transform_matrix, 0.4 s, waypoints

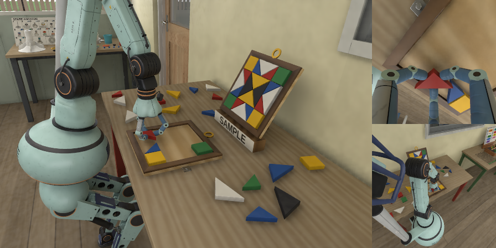R 164 -234 854, 0 0 -100, 24 -97 0, 28, tips 0 -22 132, 19 10 132, -19 10 132. Base. Camera -36 -1009 1323, 36 81 -47, 92 -39 2
matrix: 0.970 0.245 0.003 0.164 0.245 -0.970 0.000 -0.234 0.003 0.001 -1.000 0.854; gripper: 0.028; thumb: 0.000 -0.022 0.132; index: 0.019 0.010 0.132; middle: -0.019 0.010 0.132
base: 0.000 0.000 0.000

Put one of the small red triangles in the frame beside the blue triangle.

matrix: 0.971 0.241 0.006 0.163 0.241 -0.971 -0.003 -0.234 0.005 0.004 -1.000 0.836; gripper: 0.013; thumb: 0.000 -0.018 0.129; index: 0.012 0.007 0.128; middle: -0.012 0.007 0.128
base: -0.001 0.000 0.000
